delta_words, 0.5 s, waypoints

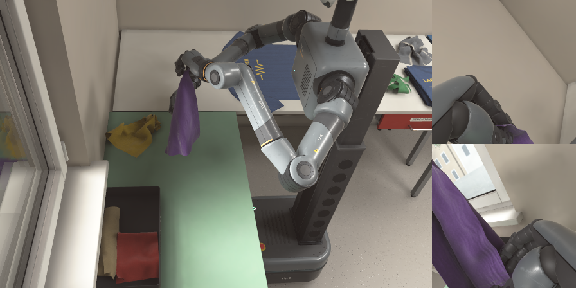R -30 1073 1187, 26 46 -85, -95 0 -30, 29, tips 17 24 123, 26 70 125, 6 70 125, -15 71 121. L -30 852 1154, -35 84 41, 54 54 -65, 0, tips 15 -41 123, 24 -48 124, 6 -50 125, -13 -48 121. Base. Camera 2133, 6 72 70, 100 -8 0

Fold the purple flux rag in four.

R right 1 down 3 near 5 tipaway 0 open 1t500500500i500500499m500501499r500500500 L right 0 tipaway 0t506471485i498517492m500509495r500500500
